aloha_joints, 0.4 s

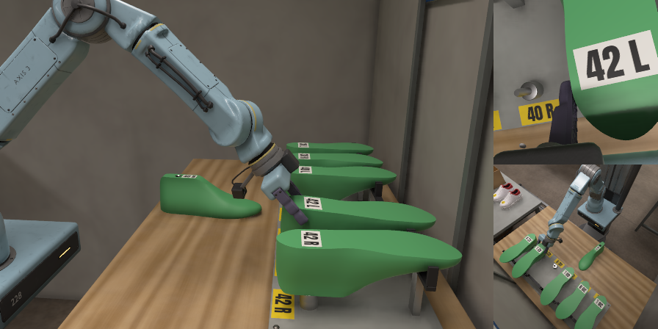R joints -18 38 -16 97 29 9 -21, 712 66 128, 64 -1 -77, -3 -100 -2, 66. Torso joints 478. Base. Camera 689 -705 433, -10 95 -29, 99 10 0
[-0.321, 0.655, -0.287, 1.701, 0.514, 0.149, -0.364, 0.92, 0.478, 0.000, 0.000, 0.000]

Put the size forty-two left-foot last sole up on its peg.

[-0.269, 0.645, -0.202, 1.756, 0.547, 0.020, -0.358, 0.79, 0.478, 0.000, 0.000, 0.000]
